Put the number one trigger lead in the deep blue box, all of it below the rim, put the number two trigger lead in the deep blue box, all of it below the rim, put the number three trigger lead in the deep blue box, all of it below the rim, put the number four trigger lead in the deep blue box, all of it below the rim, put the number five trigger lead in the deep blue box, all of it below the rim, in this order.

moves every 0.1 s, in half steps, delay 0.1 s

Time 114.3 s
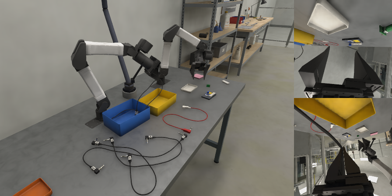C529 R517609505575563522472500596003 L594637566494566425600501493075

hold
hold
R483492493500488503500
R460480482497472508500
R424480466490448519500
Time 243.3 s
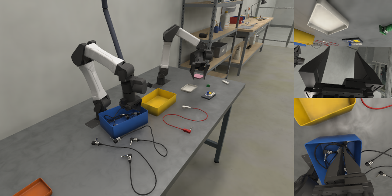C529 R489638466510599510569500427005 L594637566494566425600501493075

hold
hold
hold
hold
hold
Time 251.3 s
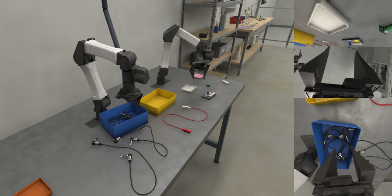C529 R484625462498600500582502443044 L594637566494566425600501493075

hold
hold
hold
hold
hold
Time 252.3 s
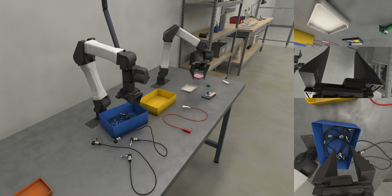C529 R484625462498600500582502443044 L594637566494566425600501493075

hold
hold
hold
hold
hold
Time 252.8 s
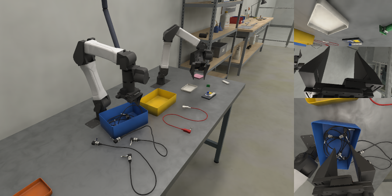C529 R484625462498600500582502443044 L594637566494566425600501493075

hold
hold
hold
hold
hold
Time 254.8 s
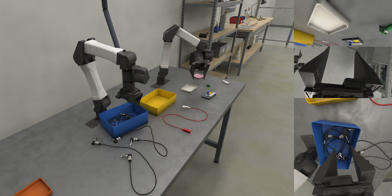C529 R484625462498600500582502443044 L594637566494566425600501493075

hold
hold
hold
hold
hold
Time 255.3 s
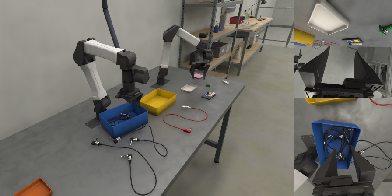C529 R484625462498600500582502443044 L594637566494566425600501493075

hold
hold
hold
hold
hold
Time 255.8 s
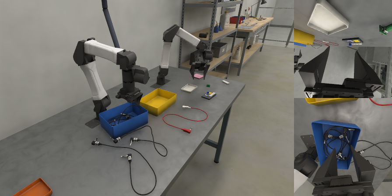C529 R484625462498600500582502443044 L594637566494566425600501493075

hold
hold
hold
R507490486493494501500
R516490470487492501497
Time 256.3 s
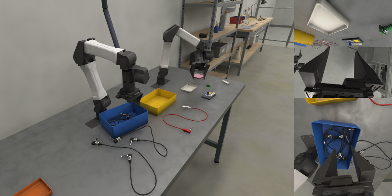C529 R484625462498600500582501443044 L594637566494566425600501493075

R536490439477486504500
R554496407465478509500
R572498373454472514500
R585500345442466516495
R592500326435464520500
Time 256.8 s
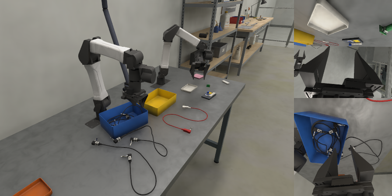C529 R491624451494599487587499451036 L594637566494566425600501493075

R594502316429464523497
R591506316427466527500
R586514317427468529497
R583530320430474530500
R579546326436480527500
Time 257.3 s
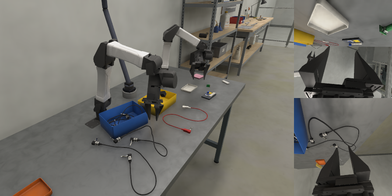C529 R508627423488587451595496469030 L594637566494566425600501493075

R564564342446486521500
R550574363457490514500
R532564391470494508500
R523550421
R512536450
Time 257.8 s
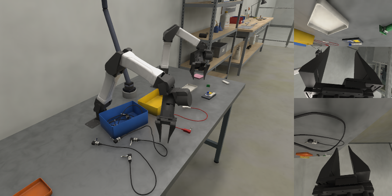C529 R518639399484570431597500477030 L594637566494566425600501493075

hold
hold
hold
hold
hold
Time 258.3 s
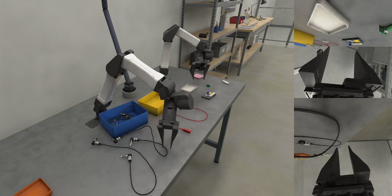C529 R520640396486568428597497478030 L594637566494566425600501493075

hold
hold
hold
hold
hold
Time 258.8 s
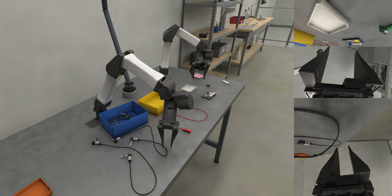C529 R520640396486568428597497478030 L594637566494566425600501493075

hold
hold
hold
hold
hold
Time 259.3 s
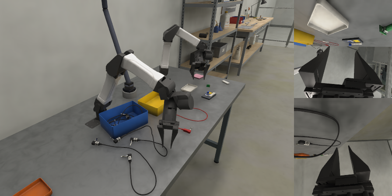C529 R520640396486568428597497478030 L594637566494566425600501493075

hold
hold
hold
hold
hold
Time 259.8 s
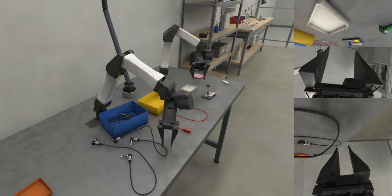C529 R520640396486568428597497478030 L594637566494566425600501493075

hold
hold
hold
hold
hold
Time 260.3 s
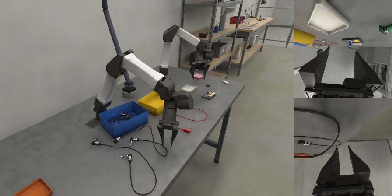C529 R520640396486568428597497478030 L594637566494566425600501493075

hold
hold
hold
hold
hold
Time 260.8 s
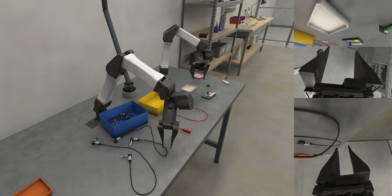C529 R520640396486568428597497478030 L594637566494566425600501493075

hold
hold
hold
R492528494
R491538492
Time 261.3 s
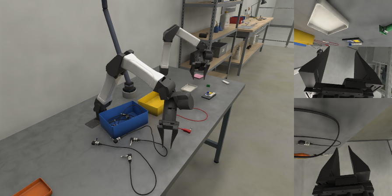C529 R520640396486568428597497478030 L594637566494566425600501493075

R488558489499502508500
R487574488501504510500
R484582485
R484582485502504509500
R487568488500504506500
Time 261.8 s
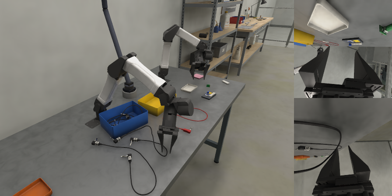C529 R519648395483568429597500477030 L594637566494566425600501493075

R492554488
R495544491
R496540493497502500500
R495540494
R495544494497502500500
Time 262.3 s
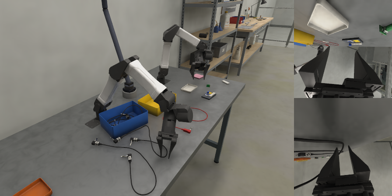C529 R518654394482568429597501476030 L594637566494566425600501493075

R495544494499502499497
hold
R492544494504502499497
R490544495504502499497
R490544495506502500497
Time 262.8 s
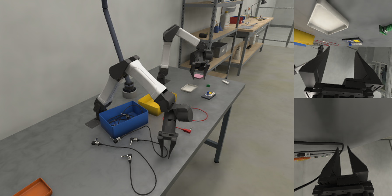C529 R519654394483566427597500476024 L594637566494566425600501493075

R488544495506502500497
R486542496505502503497
R486542496505502503497
R483542496505502503497
R482542497507502505497
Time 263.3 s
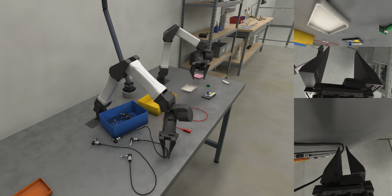C529 R520654394484566427597498477016 L594637566494566425600501493075

R482542497507502505497
R480542499507502505497
R477542499507502507497
R477542499507502507497
hold
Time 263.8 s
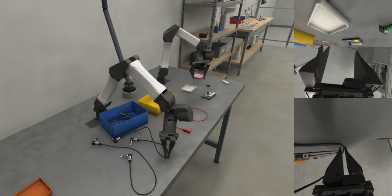C529 R520654394484566426597497477007 L594637566494566425600501493075

R477542499507502507497
hold
hold
hold
hold
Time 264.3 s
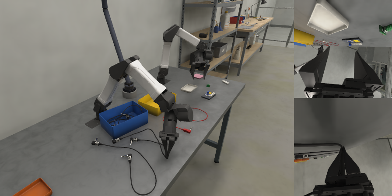C529 R520654394485566426597497477003 L594637566494566425600501493075

hold
hold
R477526499
R479504500507500507500
R480460499507486507500
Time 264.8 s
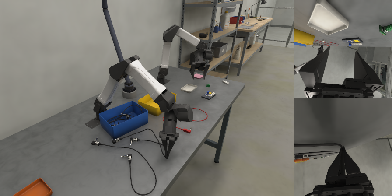C529 R520654394485566426597497477003 L594637566494566425600501493075

R482408497507468507500
R485354498505440506500
R494302500501410501500
R495278512499384499500
R488282529496368498500
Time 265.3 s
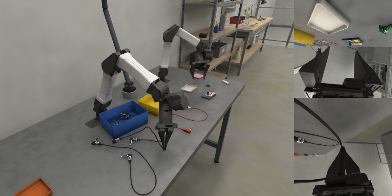C529 R517631393505567426600498505003 L594637566494566425600501493075

R471302552494366502500
R454322575495374507500
R437332601495394507500
R420328621495418507500
R408314629490444498500
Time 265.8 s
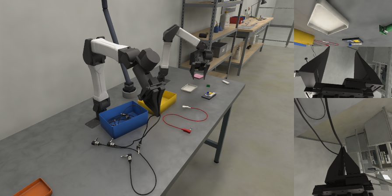C529 R509595401549562439579498561003 L594637566494566425600501493075

R400308631485464492500
R399322621482478486500
R407348603480486483500
R429378576478492482500
R451396551477494477500
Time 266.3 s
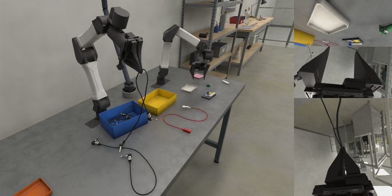C529 R495561419564546439569499572003 L594637566494566425600501493075

R475398530475496474500
R490384516471496470500
R496358514469494468500
R497332518468492467500
R498336528471490470500
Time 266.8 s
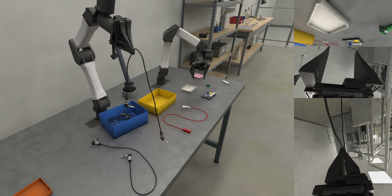C529 R489539424571524434568499573003 L594637566494566425600501493075

R496376541481486482500
R494440556493482495500
R492488563502480506500
R490518573506476510500
R486524581505474512500
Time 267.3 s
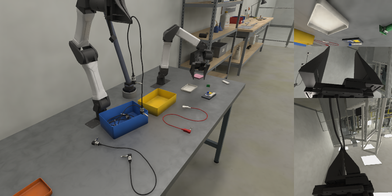C529 R488520431578508438563499578003 L594637566494566425600501493075

R482518588502470509500
R476508593500470503500
R469502592499468501500
R472504589497466500500
R475506581499468501500
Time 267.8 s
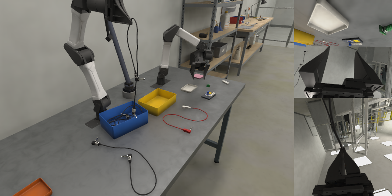C529 R486522447588511454547499588003 L594637566494566425600501493075

R481508575499468501500
R487508564500470503500
R484508549500478503500
R487508533498484504500
R491506526498488504500
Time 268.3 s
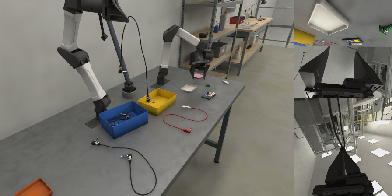C529 R484522460595510472528499596003 L594637566494566425600501493075

R490502516499492501500
hold
hold
hold
hold
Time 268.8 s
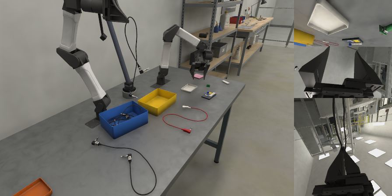C529 R484523462596511476525499597003 L594637566494566425600501493075

hold
hold
hold
hold
hold
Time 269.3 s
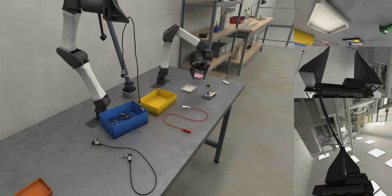C529 R484523462596511476525499597003 L594637566494566425600501493075

hold
hold
hold
hold
hold
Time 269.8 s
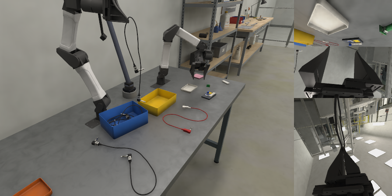C529 R484523462596511476525499597003 L594637566494566425600501493075

hold
hold
hold
hold
hold
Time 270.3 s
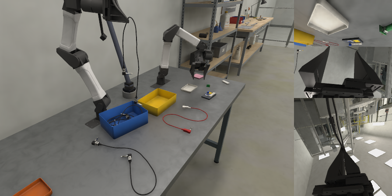C529 R484523462596511476525499597003 L594637566494566425600501493075

hold
hold
hold
hold
hold
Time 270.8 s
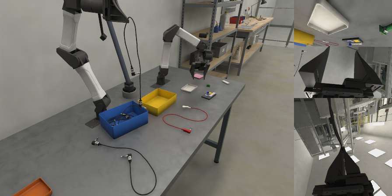C529 R484523462596511476525499597003 L594637566494566425600501493075

hold
hold
hold
hold
hold
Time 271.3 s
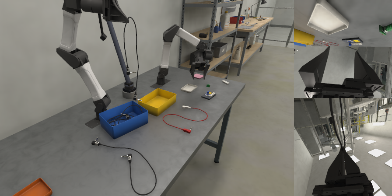C529 R484523462596511476525499597003 L594637566494566425600501493075

hold
hold
hold
hold
hold
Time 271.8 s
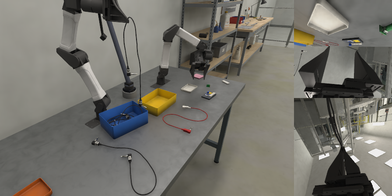C529 R484523462596511476525499597003 L594637566494566425600501493075

hold
hold
hold
hold
hold
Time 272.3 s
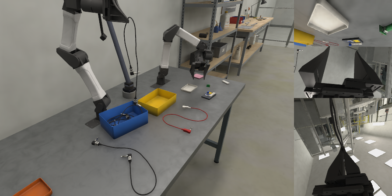C529 R484523462596511476525499597003 L594637566494566425600501493075

hold
hold
hold
hold
hold
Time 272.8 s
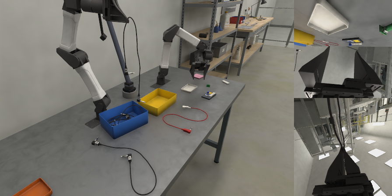C529 R484523462596511476525499597003 L594637566494566425600501493075

hold
hold
hold
hold
hold
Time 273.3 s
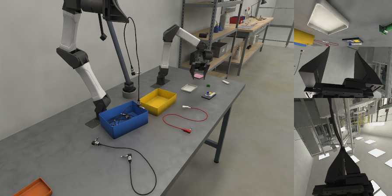C529 R484523462596511476525499597003 L594637566494566425600501493075

hold
hold
hold
hold
hold
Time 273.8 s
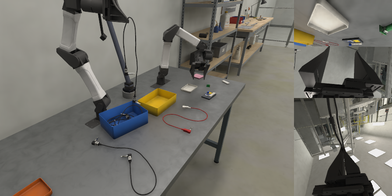C529 R484523462596511476525499597003 L594637566494566425600501493075

hold
hold
hold
hold
hold
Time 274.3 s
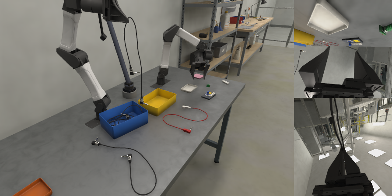C529 R484523462596511476525499597003 L594637566494566425600501493075

hold
hold
hold
hold
hold
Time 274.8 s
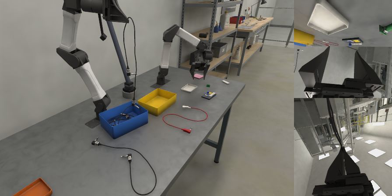C529 R484523462596511476525499597003 L594637566494566425600501493075

hold
hold
hold
hold
hold
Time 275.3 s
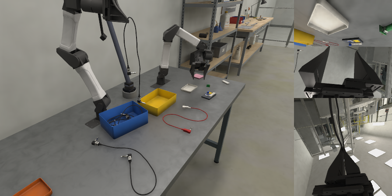C529 R484523462596511476525499597003 L594637566494566425600501493075

hold
hold
hold
hold
hold
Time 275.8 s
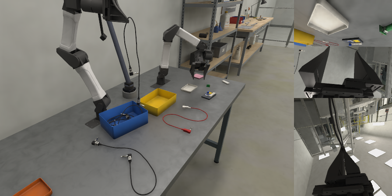C529 R484523462596511476525499597003 L594637566494566425600501493075

hold
hold
hold
hold
hold
